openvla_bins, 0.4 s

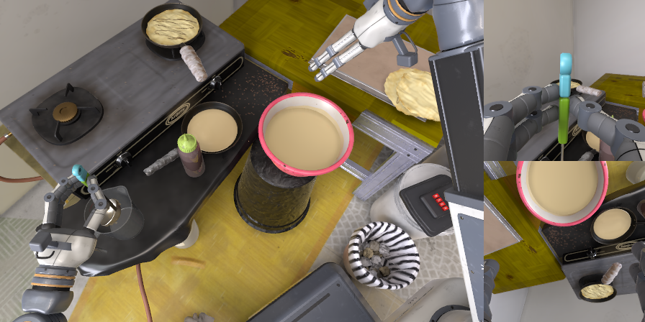R 208 -210 572, -16 10 98, -84 50 -19, 126, tips 0 -75 146, 12 74 147, -12 74 147. L -290 40 537, 8 -91 40, 99 12 8, 4, tips 0 11 145, 12 -11 146, -12 -10 146. Camera 878, 2 -43 -90

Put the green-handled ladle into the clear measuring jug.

128 128 128 128 128 128 255 128 128 128 128 128 128 128 128 128 127 153 180 128 128 128 0 128 128 128 128 128 128 128 128 128
